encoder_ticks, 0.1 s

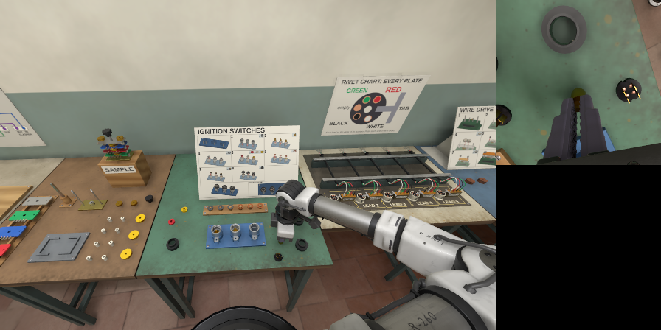R joints 80 93 -109 123 -98 72 -35, 606 -138 39, 1 0 -100, -98 19 -1, 6. Torso joints 686. Base. Camera 254 -4 685, 75 -4 -66, -5 -100 0
2961,3108,809,3452,930,2871,1651,6,686,0,0,2048

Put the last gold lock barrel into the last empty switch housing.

2966,3128,836,3463,960,2884,1637,0,686,0,0,2048
